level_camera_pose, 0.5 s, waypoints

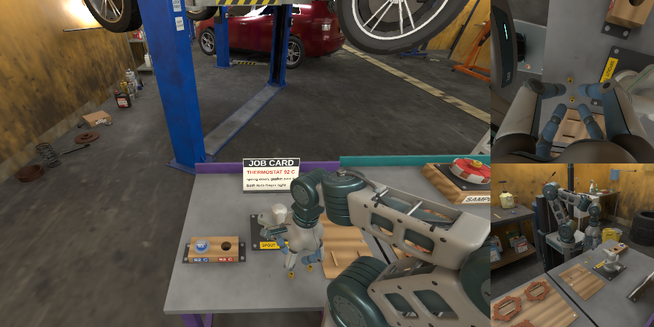R 141 580 331, 0 100 1, 51 -1 86, 37, tips 0 -28 157, 27 0 157, 0 28 157, -28 0 157. Base. Camera 1557, 0 61 79, 100 0 0
R535645333500600501551499586037t500500500i500500500m500500500r500500500 B500500500

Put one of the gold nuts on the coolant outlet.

R536655331500600500551500586039t500499500i502500501m500501500r498500501
